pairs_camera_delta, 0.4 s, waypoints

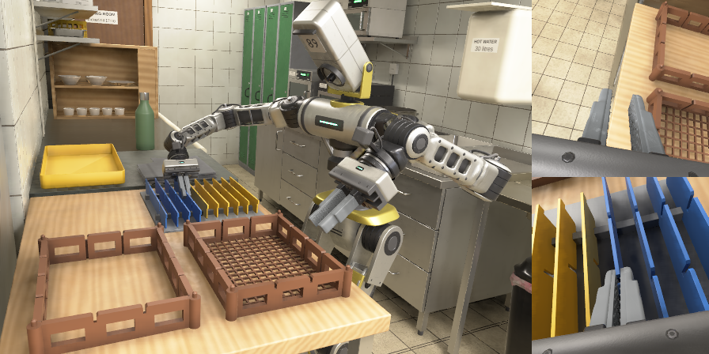R -251 54 1378, 27 83 -49, -92 6 -40, 3. L 93 74 731, -73 67 -15, -43 -28 86, 20. Base. Camera 497, 6 -96 -28

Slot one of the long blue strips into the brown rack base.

R: position x=+13 y=-52 z=-29 rotation rx=+0.0 ry=+0.0 rz=+0.1 grip=-3 | L: position x=+0 y=+0 z=+0 | base forward=+0 left=+0 turn_left=+0.0
